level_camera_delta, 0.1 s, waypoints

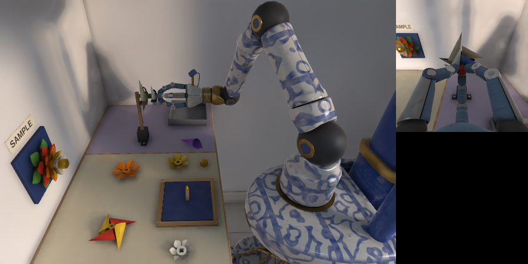R -132 460 845, -100 0 -3, -2 50 87, 13, tips 0 -15 147, 12 7 147, -12 7 147. Base. Camera 660, 0 59 80, 100 0 0

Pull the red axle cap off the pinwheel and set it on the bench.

R500501501500499500502t500525485i472483478m528484478 B500500500
